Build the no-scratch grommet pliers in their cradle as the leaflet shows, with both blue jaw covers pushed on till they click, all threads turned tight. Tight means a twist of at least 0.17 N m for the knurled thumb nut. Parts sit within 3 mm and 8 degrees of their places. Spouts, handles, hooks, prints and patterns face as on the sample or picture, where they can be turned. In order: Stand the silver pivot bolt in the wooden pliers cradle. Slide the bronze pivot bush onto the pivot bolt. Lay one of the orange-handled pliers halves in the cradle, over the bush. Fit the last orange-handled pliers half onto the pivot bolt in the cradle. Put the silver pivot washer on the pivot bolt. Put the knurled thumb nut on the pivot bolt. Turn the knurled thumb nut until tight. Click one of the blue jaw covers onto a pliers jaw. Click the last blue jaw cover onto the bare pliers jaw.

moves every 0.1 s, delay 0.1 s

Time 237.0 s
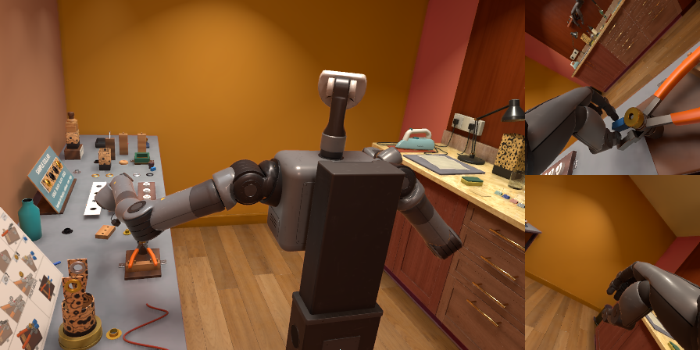C520 R620628643495582557494442582026t516525624i525568624m506568624r487540566e658649526 L408692577502596526411513457008t515470623i525435625m506456571r487460564e432629486

L499498506t502502501m500500503r500500502
L500495510
L500490513m500500501r500500501
L500484508t499500500
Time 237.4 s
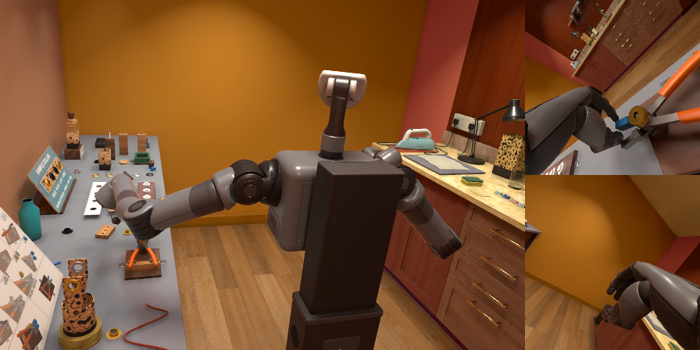C520 R620628643495582557494442582026t516525624i525568624m506568624r487540566e658649526 L408690580502596526411513457009t518472624i525436625m506456574r487460566e432629490

R501500500 L501479503
L511475502501503500500e495488494
L522475503502507500500
L535485506502511500500
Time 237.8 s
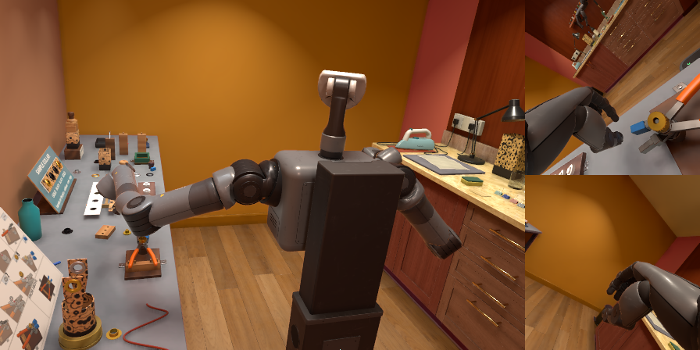C520 R620628643495582557494442582026t516525624i525568624m506568624r487540566e658649526 L411681582502596527409513460009t517472624i525436625m506456575r487460567e430625488

L545495509502513500500t500499500
L549500509503514500500
L549500509503514500500
L549500509503514499500e503506509
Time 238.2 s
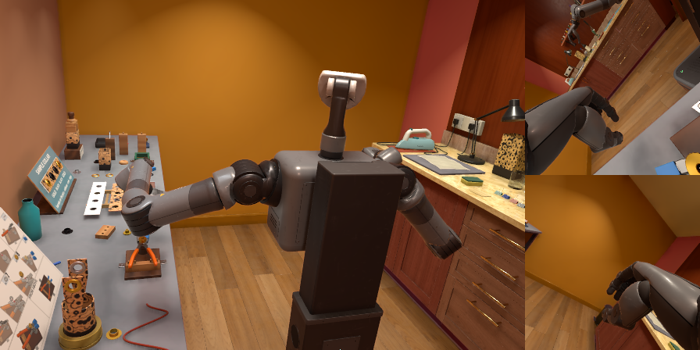C520 R620628643495582557494443582026t516525624i525568624m506568624r487540566e658649526 L430678586507595530403514479008t517471624i525436625m506456575r487460567e431628489

L549500509503515499500
R500500500 L549500509502515499500
L549500509502514499500
L549499509503514499500
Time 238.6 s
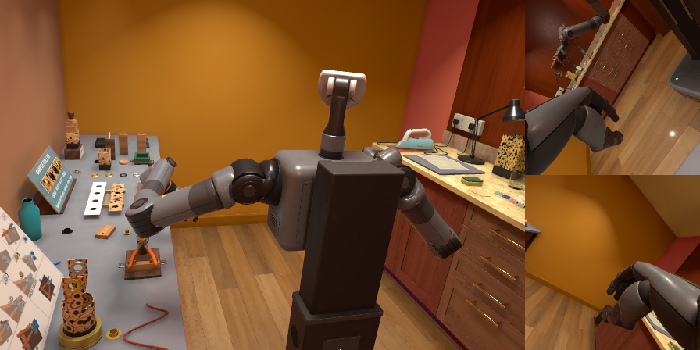C520 R620628643495582557494443582026t516525624i525568624m506568624r487540566e658649526 L452678591515594530401515501008t517471624i525436625m506456575r487460567e433631495

L549500509503514499500
L550500509503514499500
L549500509502515499500
L549500509502515498500
